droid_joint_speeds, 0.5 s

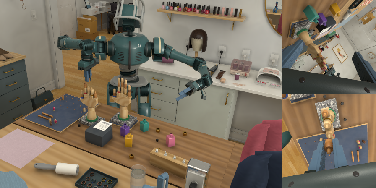R joints 115 43 -98 83 -73 101 -20, 505 -248 302, 0 0 -100, 87 -49 0, 16. L joints 54 66 -51 80 139 -62 -123, 545 304 212, 37 -85 -38, 72 0 70, 100. Torso joints 437. Base. Camera 2016 -13 960, -89 5 -45, 4 100 3

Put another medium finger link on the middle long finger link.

[-0.07, 0.03, -0.02, 0.07, -0.05, -0.08, 0.02, 1.00, 0.00, 0.00, 0.00, 0.00, 0.00, 0.00, 0.00, 0.09, 0.000, 0.000, 0.000, 0.000]
